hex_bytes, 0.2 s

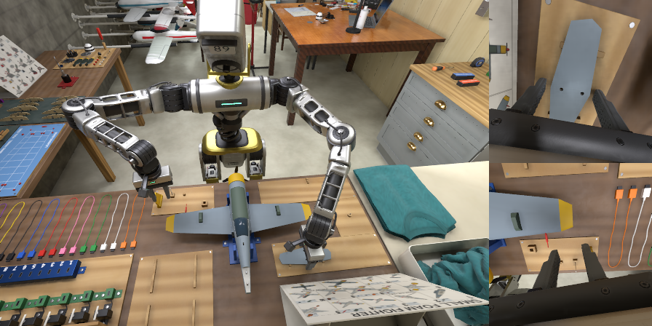R -290 674 482, 0 100 0, -96 0 -28, 36. L 217 833 341, 0 100 0, -11 0 99, 74. Base. Camera 851, 0 72 69, 100 0 0

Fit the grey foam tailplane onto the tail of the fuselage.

800800800800800800AD57F77FB8038008008005A3800800800
